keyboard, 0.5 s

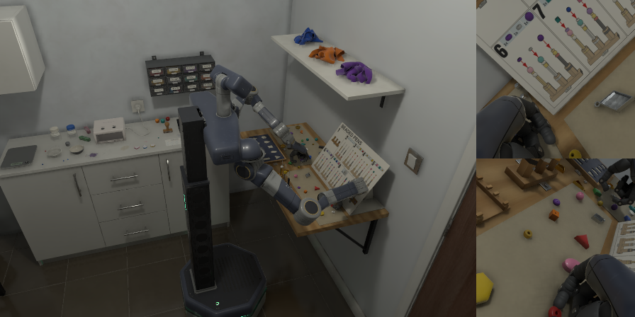R 465 1204 1324, 0 100 0, -44 0 90, 2, tips 18 34 106, 18 58 107, 7 43 65, -10 40 58, -21 40 53. L 341 1171 1653, 0 100 0, -99 0 -10, 13, tips 18 -27 106, 18 -66 108, 6 -43 74, -10 -40 66, -22 -39 60. Base. Camera 2062, 0 57 82, 100 0 0

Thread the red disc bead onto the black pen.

R> a14 r36 w6 e3 x2 index 0 -1 1 middle 0 1 -1 ring 0 1 0 little 0 1 -2
